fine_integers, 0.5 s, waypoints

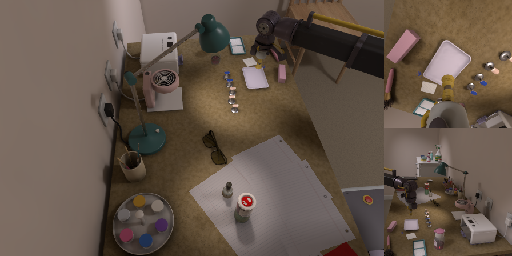R 579 616 826, 0 0 -100, -74 67 0, 40. Camera -237 925 1555, 59 -2 -81, -7 -100 -2
57867,61641,82553,12762,-28699,-59,4000

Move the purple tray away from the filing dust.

59147,61562,80562,12953,-28643,-30,4000
